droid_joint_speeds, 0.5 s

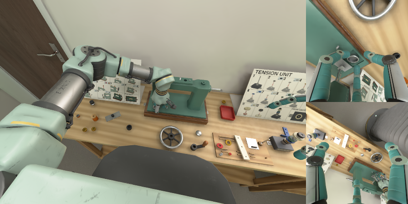R joints 103 75 -70 132 -122 144 95, 304 -351 398, 0 0 -100, 0 100 0, 142, tips 0 -82 147, 71 41 147, -71 41 147. L joints 87 13 -112 87 -120 82 -135, 515 48 109, 6 6 -100, -99 15 -5, 40, tips 0 28 147, 25 -14 147, -24 -14 146. Torso joints 462. Base. Head 10 52. Camera 100 10 691, 61 11 -79, 17 -99 0

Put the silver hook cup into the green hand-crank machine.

[0.00, 0.00, 0.00, 0.00, 0.00, 0.00, 0.00, 0.00, 0.000, 0.000, 0.000, 0.000, 0.000, 0.000, 0.000, 0.000, 0.000, 0.25, 0.11, 0.09, 0.40, 0.03, 0.18, 0.31, 0.83, 0.000, -0.020, 0.000, -0.015, 0.010, 0.000, 0.011, 0.007, 0.000, 0.000, 0.000, 0.000, 0.000, 0.00, 0.00]
